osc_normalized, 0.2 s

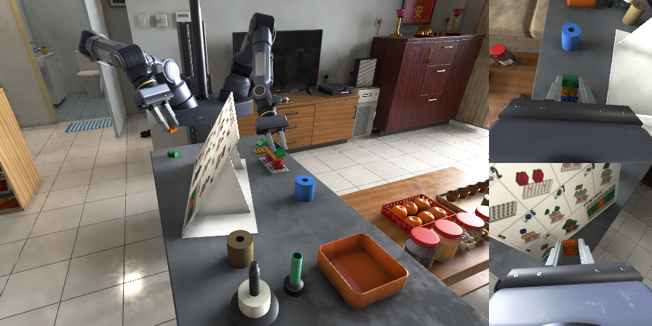R 622 -287 202, 45 32 -83, 59 -81 1, 31. L 705 55 86, 76 -8 -65, -10 -99 0, 31. Base. Camera 1443 -394 483, -81 35 -47, 40 91 -2

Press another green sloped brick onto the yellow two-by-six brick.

[0.000, 0.000, 0.000, 0.000, 0.000, 0.000, 0.99, -0.003, 0.000, -0.034, 0.000, 0.000, 0.000, 0.63, 0.000, 0.000, 0.000]
